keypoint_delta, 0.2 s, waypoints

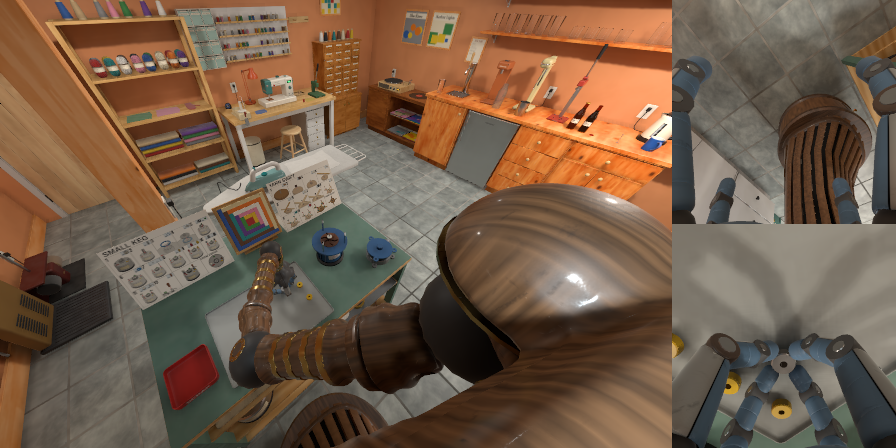R -245 969 519, 0 100 -1, -59 1 81, 24, tips 0 -22 178, 22 0 178, 0 22 178, -22 -1 178. L -463 925 -397, 0 100 0, -76 0 65, 195, tips 0 110 179, 110 0 179, 0 -110 179, -110 0 179. Base. Head -36 46. Camera 1791, 0 72 70, 100 0 0

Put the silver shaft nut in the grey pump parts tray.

R500500501503500496498500503t500499500i501500500m500501500r499500500 L500500500 B500500500
